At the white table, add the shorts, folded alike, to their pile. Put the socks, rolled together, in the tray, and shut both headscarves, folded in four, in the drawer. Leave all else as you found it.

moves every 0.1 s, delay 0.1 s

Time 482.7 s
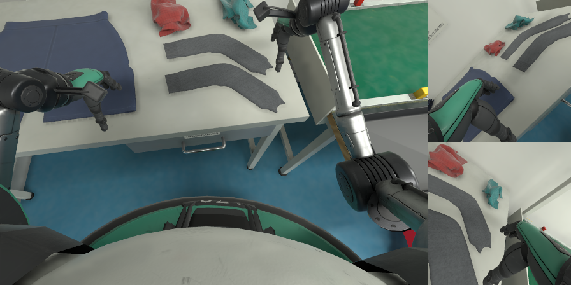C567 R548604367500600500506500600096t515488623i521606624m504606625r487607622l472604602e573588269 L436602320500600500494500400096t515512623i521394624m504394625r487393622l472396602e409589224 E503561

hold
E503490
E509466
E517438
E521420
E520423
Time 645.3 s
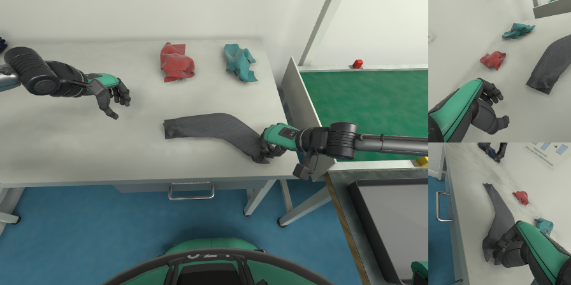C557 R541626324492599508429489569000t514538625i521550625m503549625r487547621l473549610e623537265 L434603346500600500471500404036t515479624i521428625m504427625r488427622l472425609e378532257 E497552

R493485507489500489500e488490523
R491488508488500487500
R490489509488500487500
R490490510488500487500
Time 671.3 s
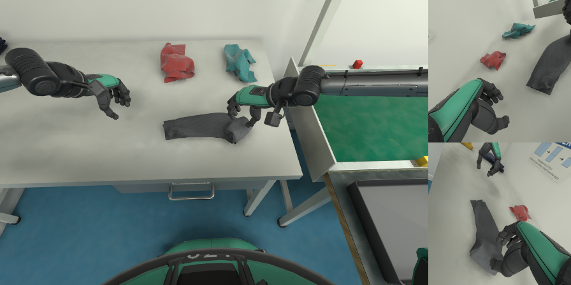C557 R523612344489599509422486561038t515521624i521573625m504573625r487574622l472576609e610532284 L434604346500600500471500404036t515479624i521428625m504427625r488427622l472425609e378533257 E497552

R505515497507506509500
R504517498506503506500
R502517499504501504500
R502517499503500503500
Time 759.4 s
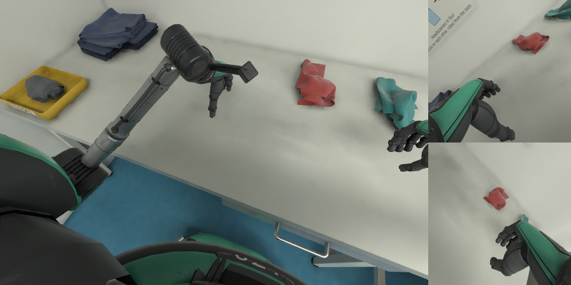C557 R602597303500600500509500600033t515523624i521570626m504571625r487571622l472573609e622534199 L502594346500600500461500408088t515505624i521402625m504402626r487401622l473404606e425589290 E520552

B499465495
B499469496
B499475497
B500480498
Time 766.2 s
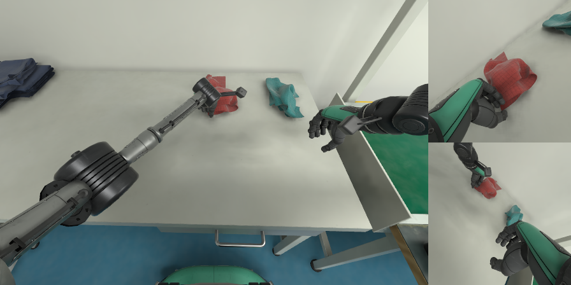C551 R572598331500600500474500597033t515523624i521570626m504571625r487571622l472573609e629536241 L497630390500600509509509401010t515466625i521441626m504441626r487441622l472438610e453573291 E500546

Lt499495500i500506500m500506500r500506499l501507499
Lt499495499i500507499m500506499r500506500l501507499
L500500500t500494500i500507498m500506499r500505500l500506500
L500500501t500494499m500505499r500505500l500504500
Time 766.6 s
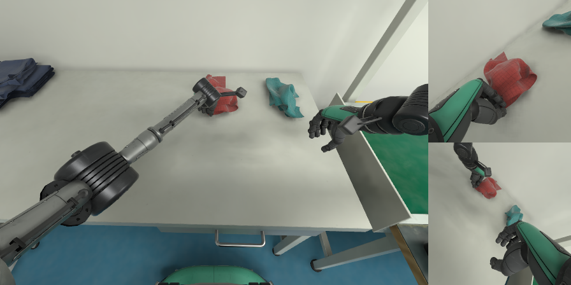C551 R572598331500600500474500597033t515523624i521570626m504571625r487571622l472573609e629536241 L497630390500600509509509401000t515460625i521448626m504449626r487449622l473447609e453573291 E500546

L500501501t500494500r500503500
Lt501494498i499502499m500501499
Lt502485494i499508497m500504498
Lt503472488i498516493m501508496
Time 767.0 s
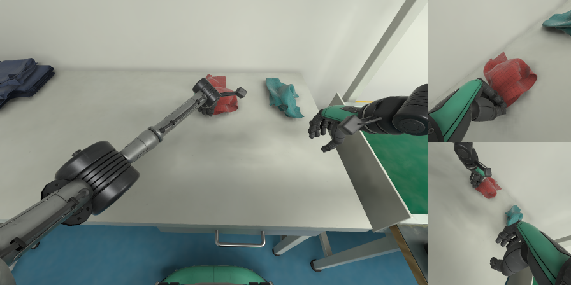C551 R572598331500600500474500597033t515523624i521570626m504571625r487571622l472573609e629536241 L497630391500600509509509401000t514459626i522449626m504451626r487453622l473451609e454573291 E500546

Lt504465483i497521490m501511495
hold
Li499522490
Lm500511494
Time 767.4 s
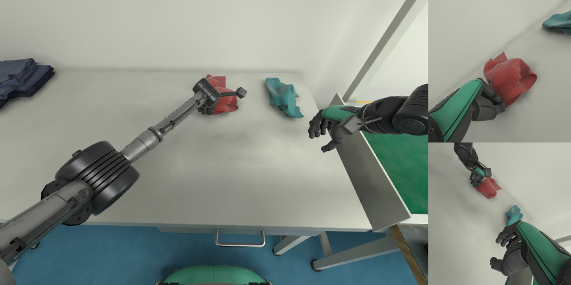C551 R572598331500600500474500597033t515523624i521570626m504571625r487571622l472573609e629536241 L497630391500600509509509401000t514453624i522448626m505452626r487453622l473451609e454573291 E500546

hold
hold
Lt504469484
hold
hold
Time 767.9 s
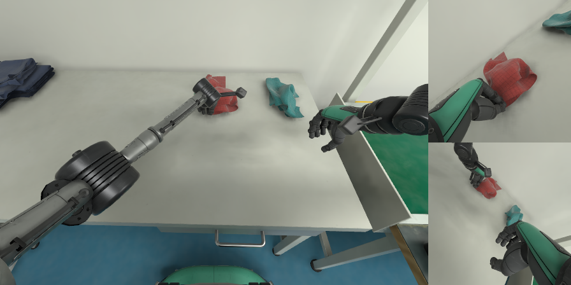C551 R572598331500600500474500597033t515523624i521570626m504571625r487571622l472573609e629536241 L497630391500600509509509401000t515454624i521448626m507452626r487453622l473451609e454573291 E500546

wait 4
L499494499
L497487497
L494480494501501500500
L491476491
L489475489502502501500
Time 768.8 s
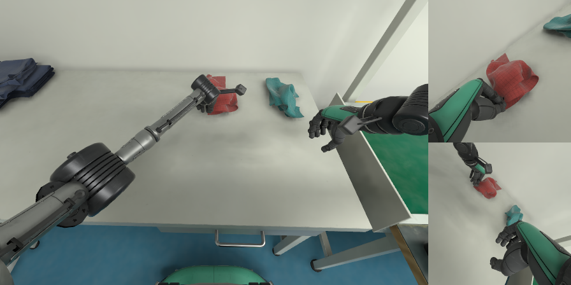C551 R572598331500600500474500597033t515523624i521570626m504571625r487571622l472573609e629536241 L496626390500600509509509401000t515454624i521448626m507452626r487453622l473451609e450574290 E500546

L487475487504504501500
L486476486504505501500t499504500i500501499m497497499r500496500l500496500
L486477486504504500500i500501500
L489481489503503500500i500501500m497497500l500497500
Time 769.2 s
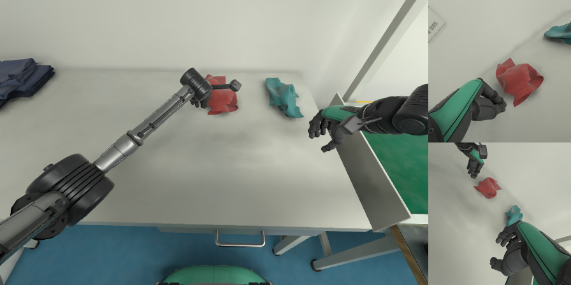C551 R572598331500600500474500597033t515523624i521570626m504571625r487571622l472573609e629536241 L491616385500599514504514401000t515454624i522447626m506451626r487452622l473450609e440578287 E500546

L492487491502502501500t500499498i500502499m499499500
L496493495501502501500i500503499
hold
Lt501495499m500501500
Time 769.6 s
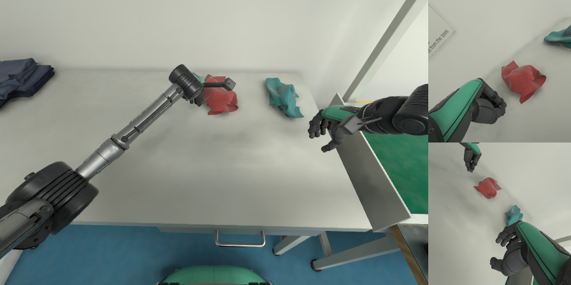C551 R572598331500600500474500597033t515523624i521570626m504571625r487571622l472573609e629536241 L488610382500598518500518402000t514458624i522450626m504449625r487449622l473447609e434579285 E500546

Lt501495499
hold
L501501501t501498499i500498500m500499500r500498500l500498500
L504503503499500500500t501507500i501490502m500492501r500492500l499493501
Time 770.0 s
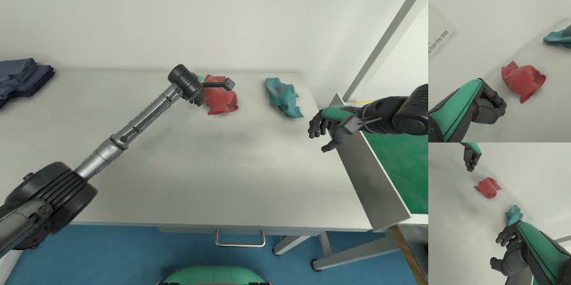C551 R572598331500600500474500597033t515523624i521570626m504571625r487571622l472573609e629536241 L488610382500598517500517402000t514458624i522450626m503449626r487449622l473447609e434579285 E500546

L508506505497501500500t500517500i501483501m500484500r500484501l499485501
L512508507496501500500t500519500i500480500m500482499r500482500l500484500
L514510509496502500500t500514500i499485499m501489499r500488500
L515510510496502500500i499492499m501494500l501493499
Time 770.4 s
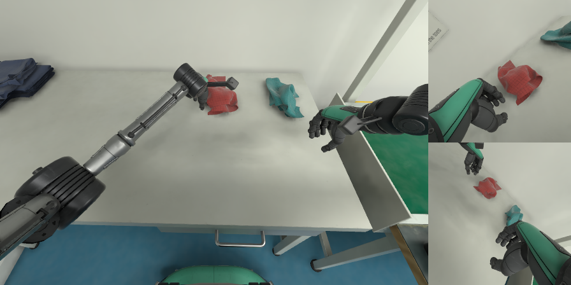C551 R572598331500600500474500597033t515523624i521570626m504571625r487571622l472573609e629536241 L492613384500599513499513401026t514474624i522434626m503433625r487432622l472432610e437578286 E500546

L514511509495502500500t501502500
L514510509495501500500t501500500m500499500
L514511509496501500500
L514511509497502500500t500499501i500501500
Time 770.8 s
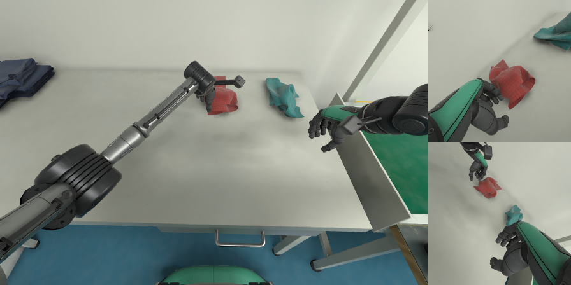C551 R572598331500600500474500597033t515523624i521570626m504571625r487571622l472573609e629536241 L497617387500600506497506400033t515478624i521429626m504430625r487430622l473427609e445574290 E500546

L511514507497502500500
L506517505
L503518503500500500500e507495502
L501520502e503496502
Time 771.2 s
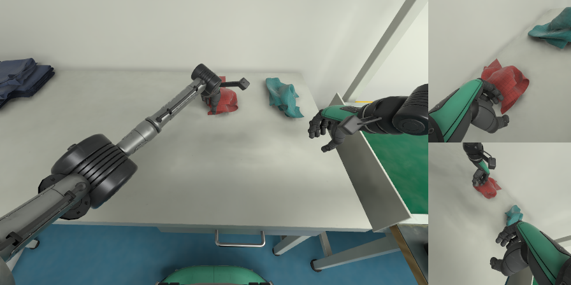C551 R572598331500600500474500597033t515523624i521570626m504571625r487571622l472573609e629536241 L501624390500600503495503400032t515477625i521430626m504430625r487429622l473427609e453570292 E500546

L501517501e503495503
L500514500e503497502
L500508500e502497501
Le501499501
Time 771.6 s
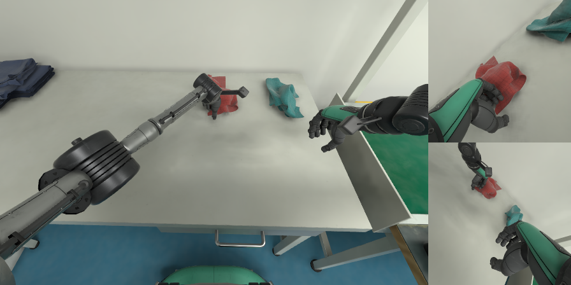C551 R572598332500600500474500597033t515523624i521570626m504571625r487571622l472573609e629536241 L501630390500600503495503400032t515477625i521430626m504430625r487429622l473427609e455569293 E500546

Li500500499
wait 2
L500500500i499500500
Lt500496499i499502500m500502500r500504500l500503500
Lt500494499i500504500m500505500r500506500l500505500
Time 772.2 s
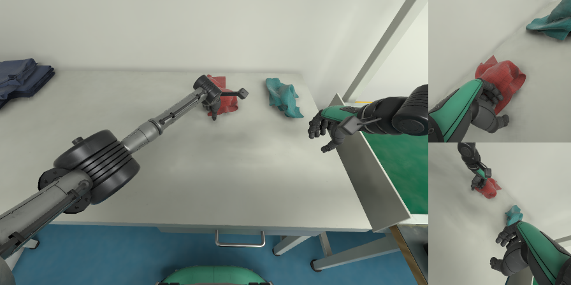C551 R572599332500600500474500597033t515523624i521570626m504571625r487571622l472573609e629536241 L501631390500600504495504400032t515477625i521430625m504430625r487429622l473427609e455568293 E500546

L500501500t500494500r500506500l500505500
L500502499i500504500m500505500r500506500l500505500e498498502
Lt500497500i500504500m500505500r500506500l500505500e497497503
Lt500496500r500506500l500505500
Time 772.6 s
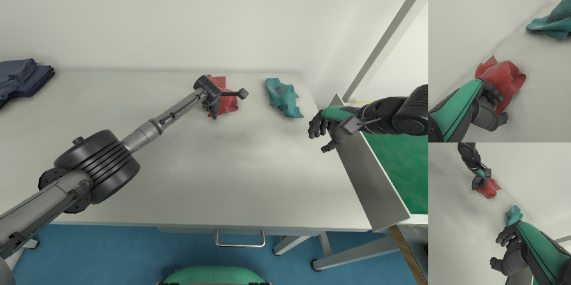C551 R572599332500600500474500597033t515523624i521570626m504571625r487571622l472573609e629536241 L501631390500600504495504400022t515471624i521434625m504435625r487436622l472432609e455568294 E500546

Lt500496500i500504500m500504500r500506499l500505500
Lt500496500i500504500m500504500r500506499l500505500
Lt500495500i500504500m500504500r500506500l500505500
Lt500495500i500504500m500504500r500505500l500505500
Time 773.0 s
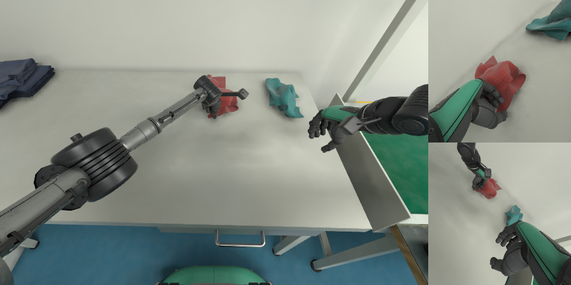C551 R572599332500600500474500597033t515523624i521570626m504571625r487571622l472573609e629536241 L501631390500600504495504400013t515467624i521438625m504440625r487444621l472439609e454567294 E500546

Lt500495500i500504500m500504500r500505500l500505500
Lt500495500i500504500m500504500r500506500l500505500
Lt500495500i500504500m500504500l500505500
Lt500495500i500505500m500504500l500505500
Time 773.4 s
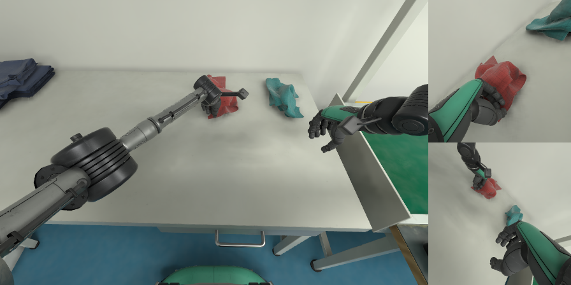C551 R572599332500600500474500597033t515523624i521570626m504571625r487571622l472573609e629536241 L501631390500600504495504400002t515461625i521443625m504445625r487451622l472445609e454567294 E500546

Lt500494500i500505500m500504500l501505500
Li500505500m500504500
Lt500495499i500506499m500505500
Li500507499
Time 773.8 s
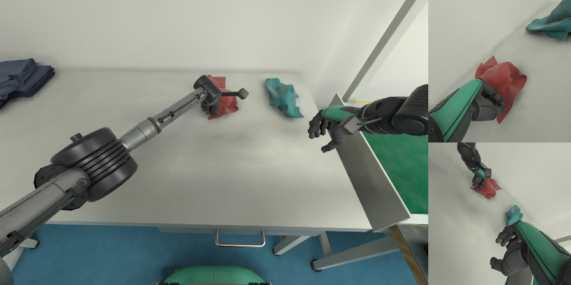C551 R572599332500600500474500597033t515523624i521570626m504571625r487571622l472573609e629536241 L501631390500600504495504400000t515457625i521446626m504449625r487453622l472451609e454567294 E500546

Lt501488497m500502499
Lt502475491i499511495m500504497
Lt504464483i498517492m501507495
Lt505463481i497519491m501508495
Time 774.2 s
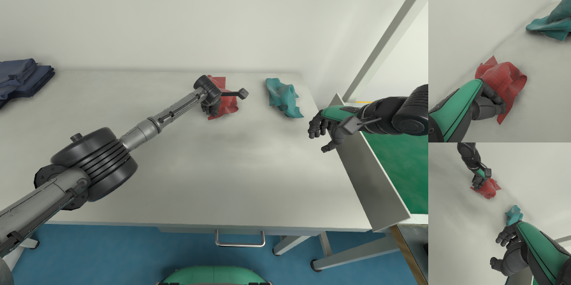C551 R572599332500600500474500597033t515523624i521570626m504571625r487571622l472573609e629536241 L501631390500600504495504400000t514456625i522449626m504451625r487453622l473452609e454567294 E500546

Lt505466482
Lt505468483m500509495
hold
hold
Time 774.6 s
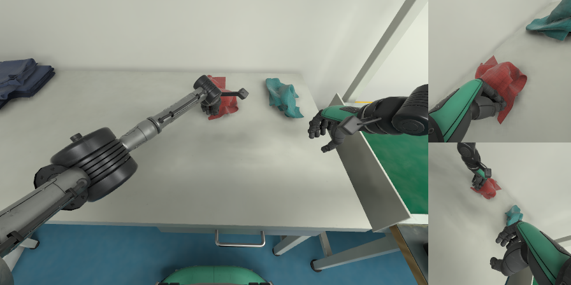C551 R572599332500600500474500597033t515523624i521570626m504571625r487571622l472573609e629536241 L501631390500600504495504400000t514450624i523447626m504450625r487453622l473452609e454567294 E500546

hold
Li496519491
hold
L500500499t506472485
L500496498502500500500
L499492497503500500500
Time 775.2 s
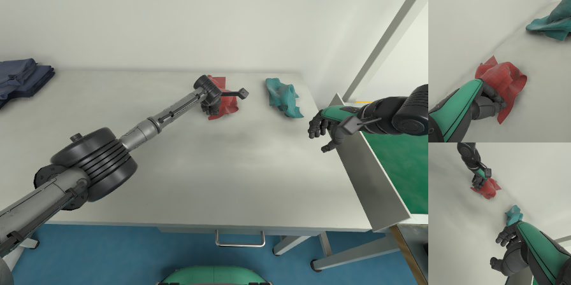C551 R572599332500600500474500597033t515523624i521570626m504571625r487571622l472573609e629536241 L501630390500600504495504400000t513448623i523449626m503450625r487453622l473452609e454567294 E500546

L499489497504500500500
L500489498503500500500
hold
hold
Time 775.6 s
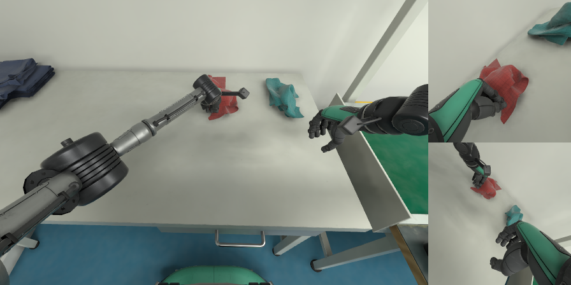C551 R572598332500600500474500597033t515523624i521570626m504571625r487571622l472573609e629536241 L501627389500600509495509400000t513448623i523449626m503450625r487453622l473452609e449569293 E500546

Lt502505502i498501500m501499501r500498500l500499500
Lt501509501i499500500r500496500l500496500
hold
Lt500506499m500499500
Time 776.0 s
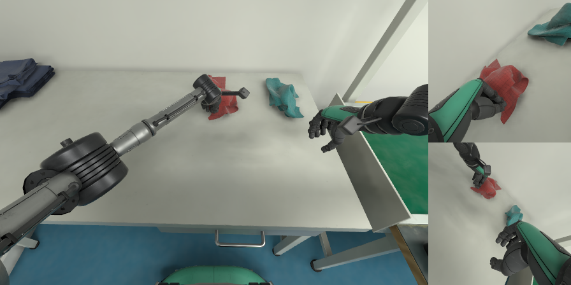C551 R572599332500600500474500597033t515523624i521570626m504571625r487571622l472573609e629536241 L501627389500600508495508400000t514453624i522447626m503450626r487451622l473449609e449569293 E500546

Lt500502499i500501500m500499500
L499500499501500500500t500502500i501498501m499497501r500499500l499498500
L499500497503500500500t500509501i501491502m499491501r500492500l499493501
L499500496504500500500t500519501i502485501m498484502r500488500l499486501
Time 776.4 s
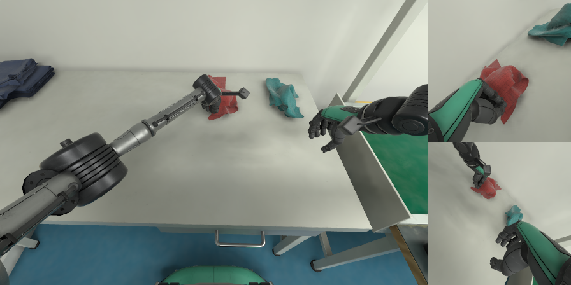C551 R572599332500600500474500597033t515523624i521570626m504571625r487571622l472573609e629536241 L501627389500600509495509401000t514456623i523448626m503450625r487449622l472447609e449570293 E500546

L500500495505500499500t500521500i501483501m500486500r501485500l501484500
L500499496505500499500i499486499m501488500r501491500l501491499
Lt501507500i498492498m501492499r500491500l501493499
Lm501495500l500496500
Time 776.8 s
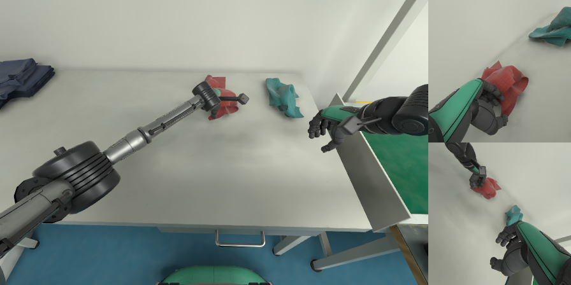C551 R572599332500600500474500597033t515523624i521570626m504571625r487571622l472573609e629536241 L501627388501599516495516401030t513477623i523431627m503433626r488434622l473431609e445573291 E500546

Lt501500501i499499499l500496500
L500500500t501499501i499501500m501500500
hold
hold
L500502500
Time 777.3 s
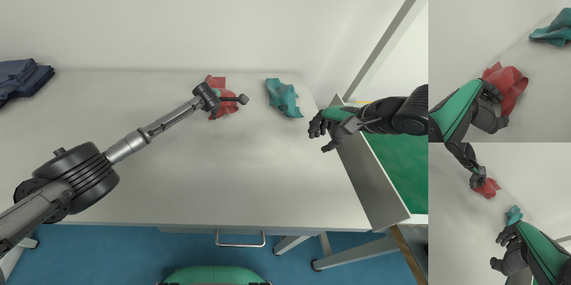C551 R572599332500600500474500597033t515523624i521570626m504571625r487571622l472573609e629536241 L501627388501599516495516401032t515477624i521430626m504429626r487429622l473427609e445573291 E500546

L500505500
L500508500
L500510499
L500509499
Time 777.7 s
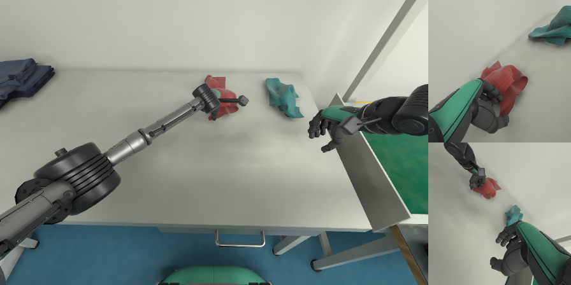C551 R572599332500600500474500597033t515523624i521570626m504571625r487571622l472573609e629536241 L501629388501599516495516401032t515477624i521430626m504430626r487429622l473427609e445573291 E500546

L500507500
hold
L499505500
hold
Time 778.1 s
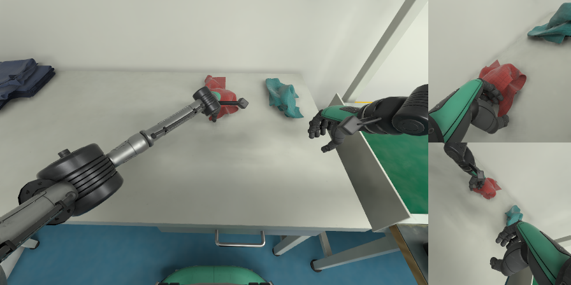C551 R572598332500600500474500597033t515523624i521570626m504571625r487571622l472573609e629536242 L501630388501599516495516401032t514477624i521430626m504430626r487429622l473427609e446574291 E500546

hold
hold
Lt501495500i500506500m500506500r500505500l500505500
L499505501499500501500
L499504501i500507500m500506500r500505500l500505500
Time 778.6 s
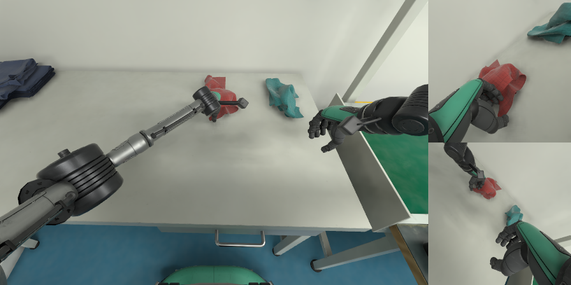C551 R572599332500600500474500597033t515523624i521570626m504571625r487571622l472573609e629536242 L501630388501599516495516401030t514476624i521431626m504431626r487430622l473428609e446574291 E500546

L499504502499500500500t500496500i500507499m500506499r500506500l500505500
Lt500496500i500507499m500506499r500505500l500505500
Li500506500m500505500r500506500l500505500
Lt500496500i500504500m500504500r500506500l500505500
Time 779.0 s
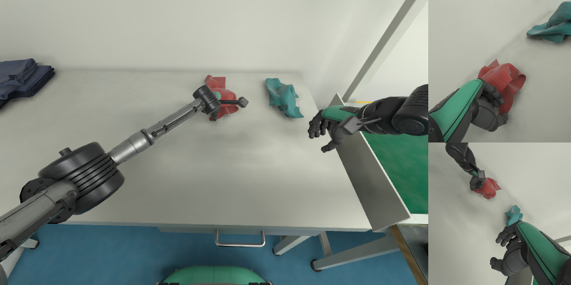C551 R572599332500600500474500597033t515523624i521570626m504571625r487571622l472573609e629536241 L501630388501599514495514401016t515472624i521441625m504439625r487438622l472435609e447573291 E500546

Lt500496500i500504500m500504500r500506500l500505500
Lt500496500i500505500m500505500r500506500l500505500
Lt500495500i500505500m500505500r500506500l500505500
Lt500495500i500505500m500505500r500506500l500505500
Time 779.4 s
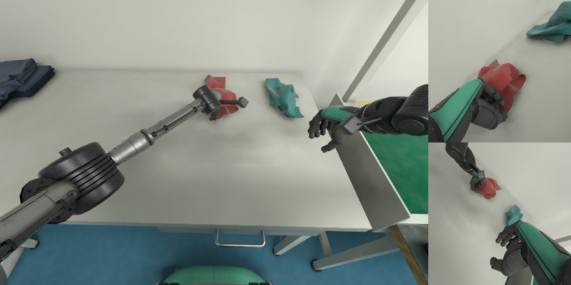C551 R572598332500600500474500597033t515523624i521570626m504571625r487571622l472573609e629536241 L501631388501599514495514401007t515467624i521446626m504444625r487445622l472441609e447573291 E500546

Lt500495500i500506499m500505500r500506500l500505500
Lt500495500m500505500l500505500
Lt500495500m500505500l500505500
Lt500494500
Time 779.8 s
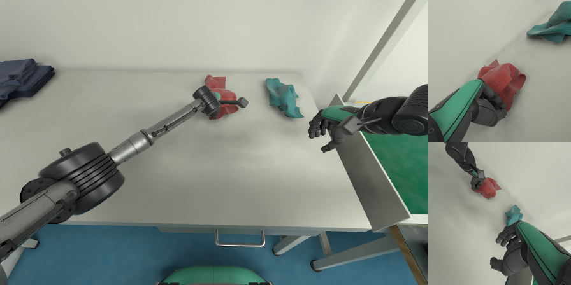C551 R572598332500600500474500597033t515523624i521570626m504571625r487571622l472573609e629536241 L501631388501599514495514401000t515463625i521452625m504450626r487452622l472447609e447573291 E500546

Lt500493500
Lt500491499
L498503500
Lt502484494i499508497m500504498
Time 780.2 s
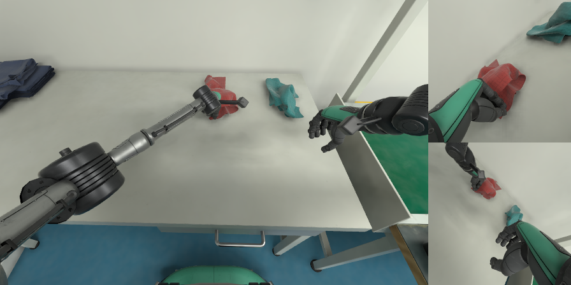C551 R572598332500600500474500597033t515523624i521570626m504571625r487571622l472573609e629536241 L501631388501599514495515401000t515461626i521451625m504453626r487452622l472451609e447573291 E500546

Lt503473487i498515493m501507496
Lt505466481i497520490m501509494
Lt505468483m501508495
hold
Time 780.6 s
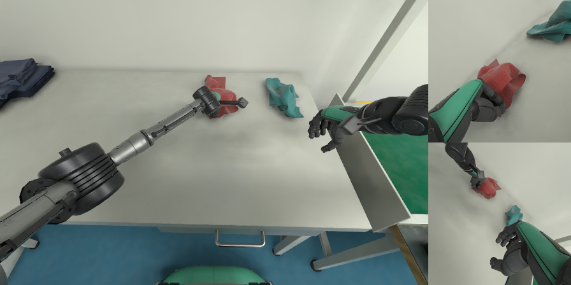C551 R572599332500600500474500597033t515523624i521570626m504571625r487571622l472573609e629536241 L501631388501599514495514401000t515455624i522450626m505454625r487452622l472451609e447573291 E500546

Li496520490
hold
hold
Lt505472485
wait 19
L500497500499500500500
L500493499498500500500
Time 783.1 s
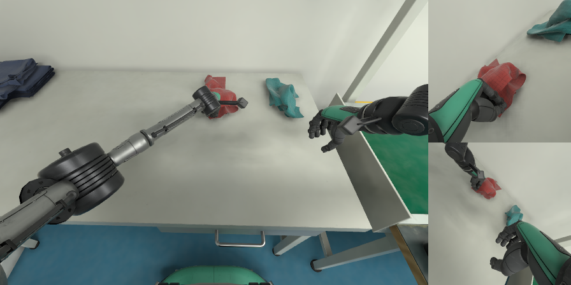C551 R572599332500600500474500597033t515523624i521570626m504571625r487571622l472573609e629536241 L501631388501599514495514401000t514454623i522450625m503455624r487452622l472451609e447573291 E500546

L500488499497500500500
L500485499497500501500
L500485499497500501500
L500489499
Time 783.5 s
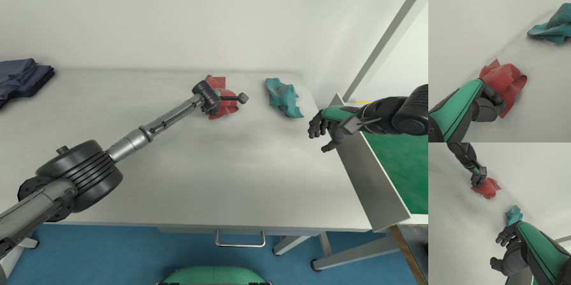C551 R572599332500600500474500597033t515523624i521570626m504571625r487571622l472573609e629536241 L501627388501599511495511401000t514454623i522451625m503455624r487452622l472451609e446572292 E500546

L500494500499500500500
Lt501504501i499499500m501495501r500497500l501496500
Li499498500m500494501
Lt500504500m500495501l500497500
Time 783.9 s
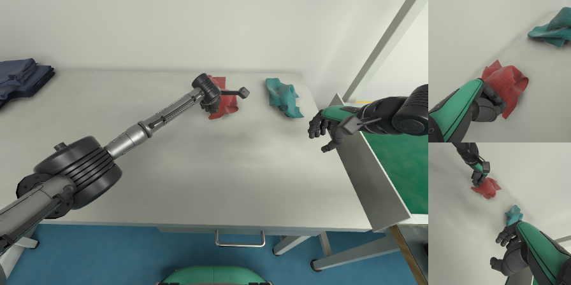C551 R572599332500600500474500597033t515523624i521570626m504571625r487571622l472573609e629536241 L501625387500600509495509401000t514454623i522449626m503454625r487452622l472450609e446571292 E500546

Lt500499499i500502499m500498500
Lt500496498i500503499
L500500500500502500500t500498499i500501500m500499500r500497500l500498500
L500500500500505500500t500509501i500491501m500489501r500493500l499492501
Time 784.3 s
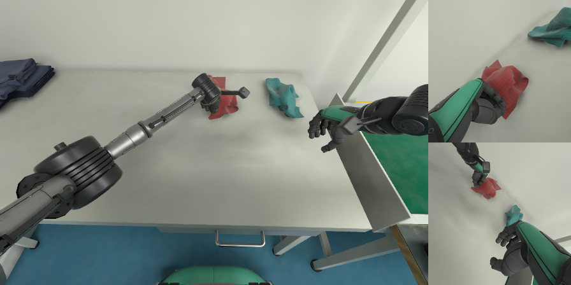C551 R572599332500600500474500597033t515523624i521570626m504571625r487571622l472573609e629536241 L501625388500600509495509401000t514457623i522448626m504450625r487450622l472447609e446571292 E500546

L500499500500509501500t500521501i501482501m499484501r500482500l499481501
L501499501501513502500t501523501i500478500m500483500r500478500l500481500
L502499502501516503500i499485499m501488499r500484500l501486499
L501500502501517503500t501507500m501491500l501492499e492494504
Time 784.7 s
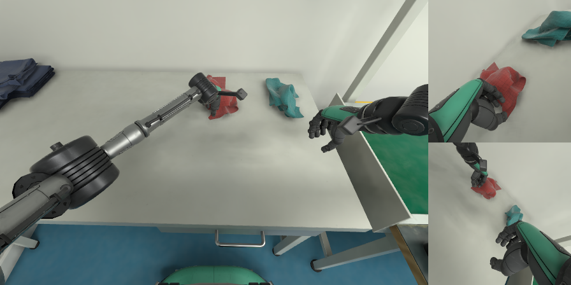C551 R572599332500600500474500597033t515523624i521570626m504571625r487571622l472573609e629536241 L501624388500600509484509402025t514474625i523432627m503435626r487433622l471431610e445571293 E500546

L501499501501518502500
L501500501501518502500m500497500
L502499501501517502500
L501499501501517502500
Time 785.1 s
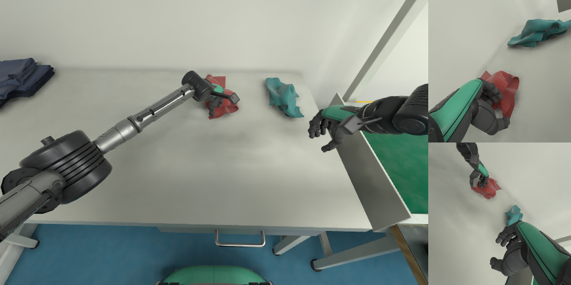C551 R572598331500600500474500597033t515523624i521570626m504571625r487571622l472573609e629535241 L502624388499599511460510409040t515481624i521425626m504426626r487426622l472423609e442568294 E500546

L501499501501517502500
L501500502501518502500
L502499501501518502500
L501499501501517503500
